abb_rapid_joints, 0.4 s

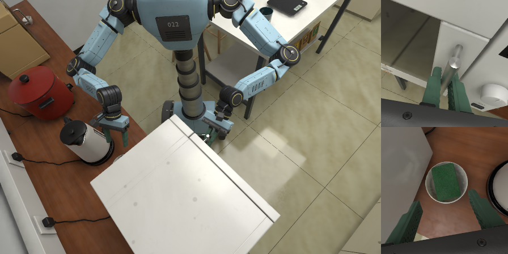R joints 62 40 -59 102 -138 92 62, 563 -233 198, 52 -12 -84, -22 -97 0, 70. L joints 54 48 -63 109 -137 45 30, 560 144 184, 69 -45 -57, -54 -84 0, 12. Torso joints 351. Camera 880 179 969, -44 -12 -89, -6 99 -11
T_ROB_R: MoveAbsJ [62.2,39.7,-58.5,102.0,-138.1,91.5,62.0], vmax, fine, tool0;
T_ROB_R: g_MoveTo 69.7;
T_ROB_L: MoveAbsJ [54.2,48.0,-63.2,108.7,-137.2,45.3,30.4], vmax, fine, tool0;
T_ROB_L: g_MoveTo 11.7;
Set_torso [351.3];

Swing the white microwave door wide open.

T_ROB_R: MoveAbsJ [62.2,39.7,-58.5,102.1,-138.1,91.6,62.1], vmax, fine, tool0;
T_ROB_L: MoveAbsJ [52.1,52.6,-62.2,112.2,-136.6,43.3,30.3], vmax, fine, tool0;
T_ROB_L: g_MoveTo 0.2;
